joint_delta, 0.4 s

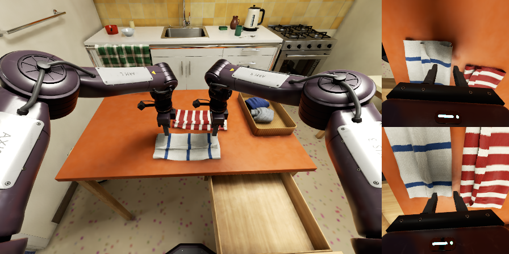R joints 100 12 -114 59 -76 19 48, 608 -108 904, 1 0 -100, 100 0 1, 40. L joints 107 8 -129 63 -64 31 56, 609 108 904, 0 0 -100, 100 0 0, 39. Torso joints 699. Base. Head 0 46. Camera 137 -1 1411, 69 0 -72, 0 -100 0

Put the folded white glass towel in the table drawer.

R480479469497542503527497 L474525498523524464505497
